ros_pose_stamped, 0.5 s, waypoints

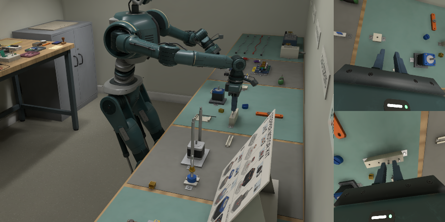R 610 -234 76, 0 0 -100, 1 -100 0, 18. L 473 198 148, 67 -6 -74, -10 -100 0, 26. Base. Camera 820 -1769 714, -30 87 -40, 94 33 0
right_pose: {position: {x: 0.6098, y: -0.2339, z: 0.0764}, orientation: {x: 1.000, y: 0.006, z: 0.000, w: 0.000}}
right_gripper: {position: 0.0178}
left_pose: {position: {x: 0.4726, y: 0.1982, z: 0.1485}, orientation: {x: 0.932, y: -0.046, z: 0.360, w: 0.017}}
left_gripper: {position: 0.0261}
base: {forward: 0.0000, left: 0.0000, turn_left: 0.000}

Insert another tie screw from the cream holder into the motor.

right_pose: {position: {x: 0.6100, y: -0.2316, z: 0.0673}, orientation: {x: 1.000, y: 0.006, z: 0.003, w: -0.003}}
left_pose: {position: {x: 0.4726, y: 0.1983, z: 0.1484}, orientation: {x: 0.932, y: -0.046, z: 0.360, w: 0.017}}
